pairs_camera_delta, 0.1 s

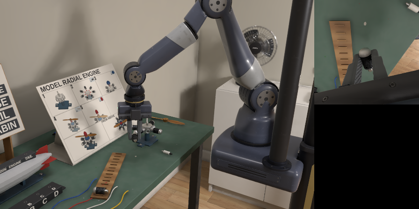R -79 109 1181, -2 94 34, 98 -4 17, 20. Base. Camera 625, 2 -94 -35

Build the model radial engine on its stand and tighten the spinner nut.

position x=+27 y=-17 z=+45 rotation rx=+0.1 ry=+21.3 rz=+7.6 grip=-20 | base forward=+0 left=+0 turn_left=+0.0
